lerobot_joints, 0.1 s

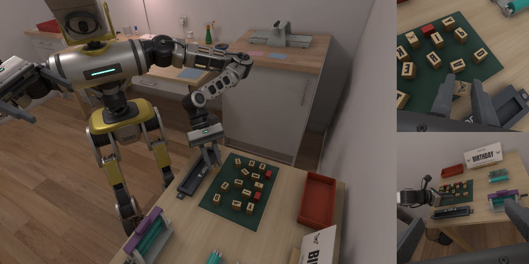R joints 63 60 -13 142 -83 75 36, 330 -123 361, 53 71 -46, 74 -66 -15, 110. L joints 53 66 -69 133 -148 72 64, 448 232 76, 67 -2 -74, -8 -100 -5, 23. Torso joints 380. Base. Camera 885 39 605, -73 25 -64, 39 92 -8
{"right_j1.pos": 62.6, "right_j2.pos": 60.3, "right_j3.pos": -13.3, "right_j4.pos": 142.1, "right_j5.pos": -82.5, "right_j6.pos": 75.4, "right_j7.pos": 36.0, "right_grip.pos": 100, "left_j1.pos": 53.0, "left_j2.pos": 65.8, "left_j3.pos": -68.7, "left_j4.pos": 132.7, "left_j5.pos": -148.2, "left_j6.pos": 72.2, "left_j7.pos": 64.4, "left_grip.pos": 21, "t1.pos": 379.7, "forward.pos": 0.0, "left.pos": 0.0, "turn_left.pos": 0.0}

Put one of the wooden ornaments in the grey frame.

{"right_j1.pos": 62.9, "right_j2.pos": 60.2, "right_j3.pos": -13.4, "right_j4.pos": 141.9, "right_j5.pos": -82.4, "right_j6.pos": 75.6, "right_j7.pos": 36.0, "right_grip.pos": 100, "left_j1.pos": 55.9, "left_j2.pos": 67.8, "left_j3.pos": -71.9, "left_j4.pos": 133.0, "left_j5.pos": -142.2, "left_j6.pos": 60.5, "left_j7.pos": 48.6, "left_grip.pos": 0, "t1.pos": 378.6, "forward.pos": -0.1, "left.pos": 0.0, "turn_left.pos": 0.0}
